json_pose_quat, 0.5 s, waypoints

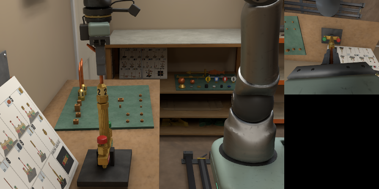R 443 102 290, 0 0 -100, -18 98 0, 8. Base. Camera 291 985 549, 5 -94 -35, -100 -5 -2
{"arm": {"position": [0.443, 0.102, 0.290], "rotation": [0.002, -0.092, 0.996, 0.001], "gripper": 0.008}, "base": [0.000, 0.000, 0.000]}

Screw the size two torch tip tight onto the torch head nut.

{"arm": {"position": [0.444, 0.101, 0.291], "rotation": [0.002, -0.041, 0.999, 0.002], "gripper": 0.050}}
